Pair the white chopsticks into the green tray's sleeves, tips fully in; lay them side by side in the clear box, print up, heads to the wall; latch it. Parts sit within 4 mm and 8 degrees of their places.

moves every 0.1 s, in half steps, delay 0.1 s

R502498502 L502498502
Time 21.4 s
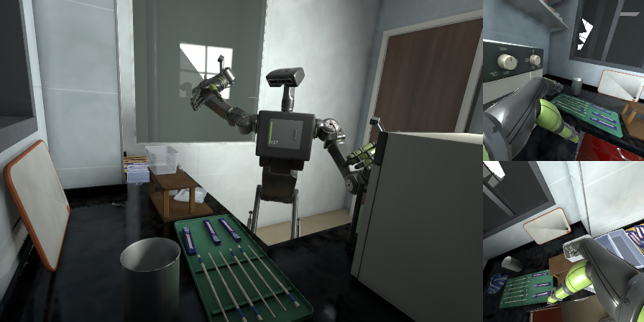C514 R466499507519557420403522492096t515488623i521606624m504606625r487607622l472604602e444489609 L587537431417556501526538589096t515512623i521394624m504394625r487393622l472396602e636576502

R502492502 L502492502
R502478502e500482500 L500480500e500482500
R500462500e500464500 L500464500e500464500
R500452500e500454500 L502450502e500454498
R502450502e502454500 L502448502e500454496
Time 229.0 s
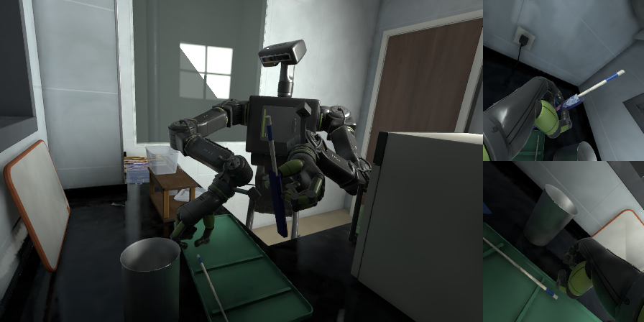C514 R481590376482598490416480450007t517531606i518563608m507543574r490540566l479539560e465534451 L518535344421527444440487579009t517470607i518438608m506455563r490457556l478458551e597551433

R528548495492512505500
R508534499496504502500e530516497 L498496504500500500500
R502518502498502500500e517502494
Re508500497
L500498502
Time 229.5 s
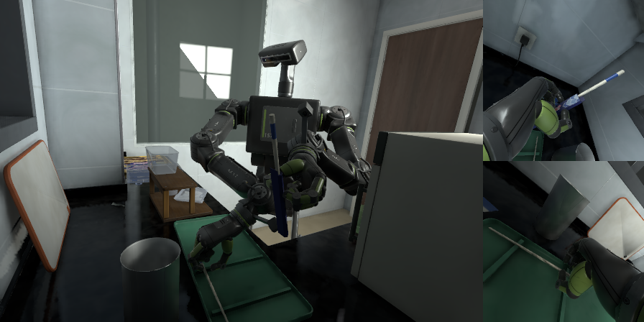C514 R486599375478597487412474460007t517531606i518563608m507543574r490540566l479539560e474538449 L518535345421526444440487579009t517470607i518438608m506455563r490457556l478458551e596551433

hold
R500498502
hold
R500498502
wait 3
L500496502
hold
R498498502
hold
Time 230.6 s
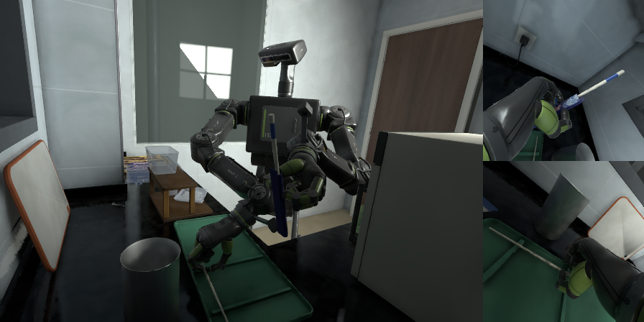C514 R487600374478597487412474460007t517531606i518563608m507543574r490540566l479539560e474538450 L518535344421527444440487579009t517470607i518438608m506455563r490457556l478458551e596551433

hold
R498504504
R496512504
R498514504
R500510504
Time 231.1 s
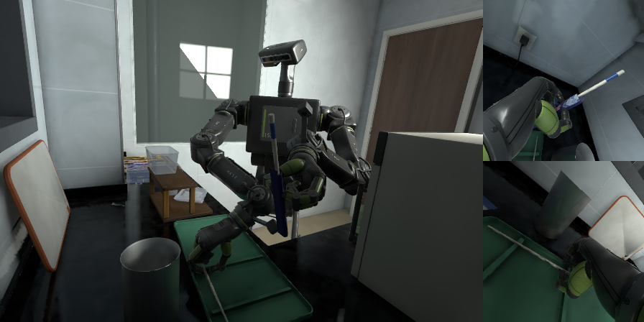C514 R486602375478597487412474460007t517531606i518563608m507543574r490540566l479539560e474539450 L518535344421527444440487579009t517470607i518438608m506455563r490457556l478458551e596551433

R500508502
R500508502
R500504502
hold
hold
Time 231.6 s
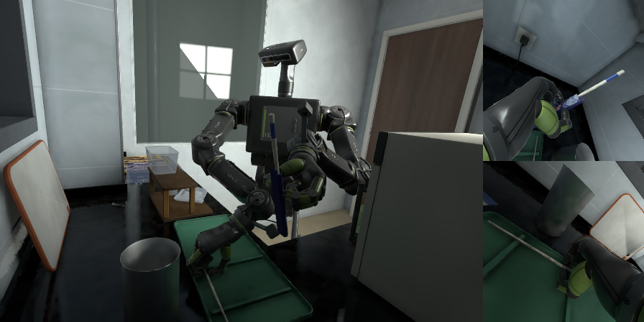C514 R486603375478597487412474460007t517532606i518563608m507543574r490540566l479539560e475540450 L518535345421526444440487579009t517470607i518438608m506455563r490457556l478458551e596551433

R500500502t501504500i501495500
R500496502
Ri500495500
Rt500503500i500495500
Ri500495500
Rt500497500i501495500
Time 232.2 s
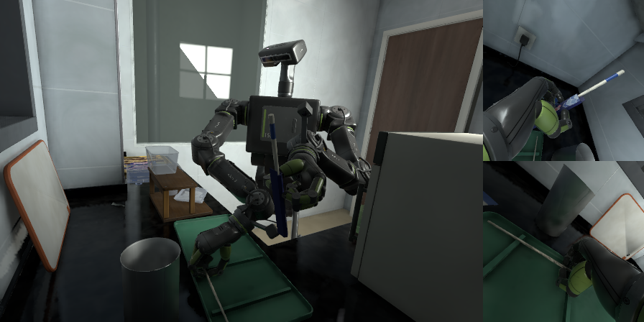C514 R486603375478597487412474460000t518536606i519556608m507543574r490540566l479539560e474540450 L518535344421527444440487579009t517470607i518438608m506455563r490457556l478458551e596551433

Rt500498500i500499500
Rt500501498i500498498m500500499r500500499l500500499
Rt501505498i501497497m500500497r500500497l500500497
Rt500507498i501494497l501500497
Rm500500497r500500497
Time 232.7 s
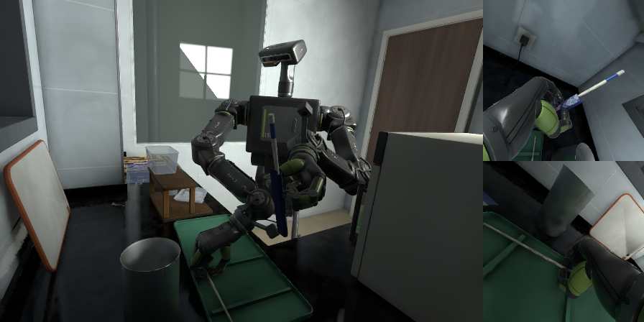C514 R486603375478597487412474460000t518536605i519553607m507543573r490540565l478539558e474540450 L518535344421527444440487579009t517470607i518438608m506455563r490457556l478458551e596551433

Rt500505498m500500497r500500497l501501498
Rt501505498m500500497l500500498
R500494502t501506497i501494497m500500497r500500497l500500498
R500484504496498498500m500500497r500500497l500500498
R496468504
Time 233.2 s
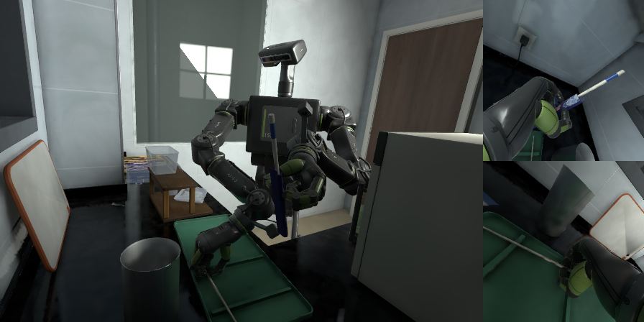C514 R486603375478597487412474460000t517537606i519553607m507543568r490540561l479540555e474540450 L518535344421527444440487579009t517470607i518438608m506455563r490457556l478458551e596551433

R485448508500492498500m500500497r500501497l500501498
R469434513508484497500e435458509
R446430520516472496500
R430434523522462496500m500501498r499501498l500501499 L497500508500502498500
R422436526525458493500 L489520531502512482500
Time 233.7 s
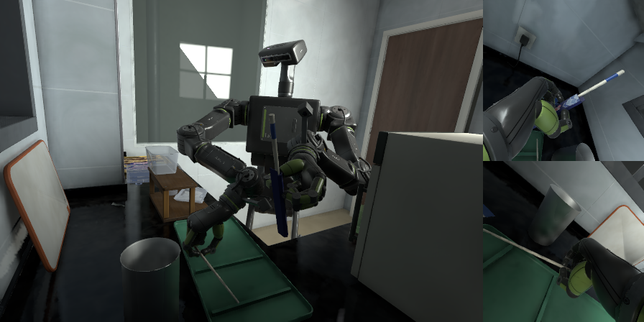C514 R479590377482598488418478448000t517537606i519552608m507543565r491541557l479541552e459531453 L518535344421526444440487579009t517470607i518438608m506455563r490457556l478458551e596551433

R421436528525458493500 L482542556502524466500
R422436526526458495500e425448552 L477550567502530458500e530496497
R424436526526458495500e439450551 L477552569502532458500e525490493
R424436526526460495500e449458550 L477550567502532458500
R424438526524462496500e460464542 L475552569502530458500
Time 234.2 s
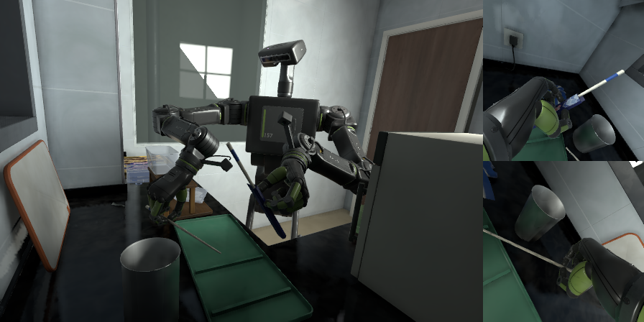C514 R456571385488599508447500415000t517537606i519552608m507544563r490542556l478541551e433516470 L512548360424554463458503591009t517470607i518438608m506455563r490457556l478458551e603550432

R425436528522470496500e470466535 L475552569498528458500
R435442529520480496500 L475552569494526458500
R464462522516488496500 L473552571492524459500
R495490511510494499500 L473552571488522461500
R506500503 L473554571486522461500e476500501
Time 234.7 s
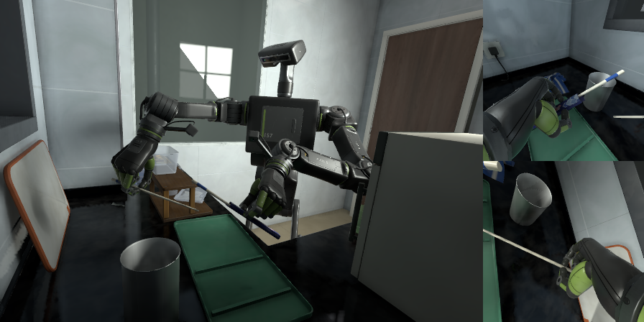C514 R440559392489597522466517408000t517537606i519552608m507544563r490542556l478541551e428510476 L505563378442578476483517597009t517470607i518438608m506455563r490457556l478458551e602550432

L475552565488522461500
L474544539491518469500
L475538509492514477500
L477524476495508486500
L486512459
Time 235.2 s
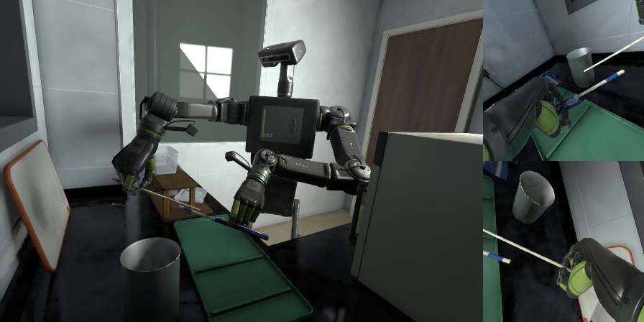C514 R441559392489596524467519408000t517537606i519552608m507544563r490542556l478541551e428510476 L498577390464590475508529595009t517470607i518438608m506455563r490457556l478458551e594550432

L495502470
L501498490
L502496502500500502500
hold
L502498502
